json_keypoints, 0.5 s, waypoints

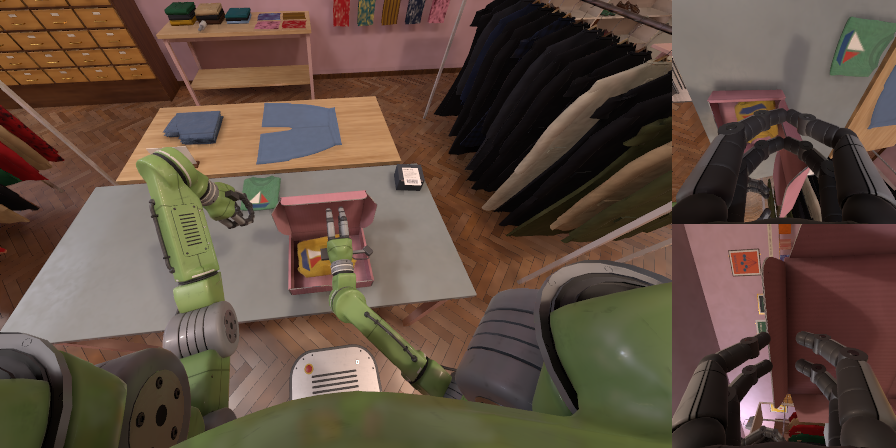R 495 -53 286, 100 0 9, 9 0 -100, 28, tips 19 -22 146, 18 21 146, -18 21 146, -18 -22 146. L 521 209 296, 26 -23 -94, 97 6 25, 0, tips 18 8 143, 18 -3 143, -18 -6 143, -18 6 143. Base. Camera 103 -8 830, 55 -7 -83, -12 -99 0
{"right": {"points": [375.9, -53.2, 275.4, 493.4, -53.2, 309.5, 497.5, -53.1, 262.1], "thumb": [18.5, -22.2, 146.4], "index": [18.4, 21.4, 146.0], "middle": [-18.4, 21.4, 146.3], "ring": [-18.4, -22.1, 146.1]}, "left": {"points": [490.2, 237.2, 408.5, 530.5, 209.7, 298.4, 511.2, 208.6, 293.4], "thumb": [17.9, 7.9, 143.1], "index": [18.4, -3.5, 143.4], "middle": [-18.4, -5.7, 143.2], "ring": [-18.4, 5.6, 143.2]}, "base": [0.0, 0.0, 0.000]}

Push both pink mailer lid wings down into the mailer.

{"right": {"points": [369.3, -57.6, 284.7, 488.5, -57.7, 309.3, 489.9, -57.4, 268.3], "thumb": [18.5, -18.8, 146.3], "index": [18.4, 18.3, 146.1], "middle": [-18.4, 18.0, 146.4], "ring": [-18.4, -17.9, 145.8]}, "left": {"points": [489.9, 237.1, 408.5, 530.3, 209.6, 298.4, 511.0, 208.5, 293.4], "thumb": [18.9, -13.7, 128.9], "index": [18.4, 26.4, 120.1], "middle": [-18.4, 24.3, 121.0], "ring": [-18.4, -24.4, 121.0]}, "base": [0.0, 0.3, 0.000]}
